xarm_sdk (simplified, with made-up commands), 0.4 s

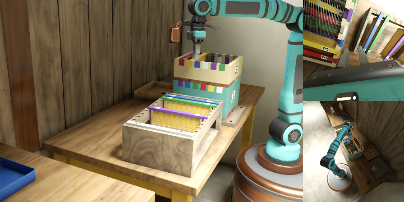R 591 203 326, 0 0 -100, -22 98 0, 27. Camera 673 1708 609, 7 -94 -32, -100 -9 3
arm.set_servo_cartesian([591.3, 202.8, 326.3, -179.9, 0.0, -167.6])
arm.set_gripper_position(210)

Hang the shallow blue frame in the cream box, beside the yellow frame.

arm.set_servo_cartesian([600.7, 263.8, 255.1, -179.9, -0.2, -187.0])
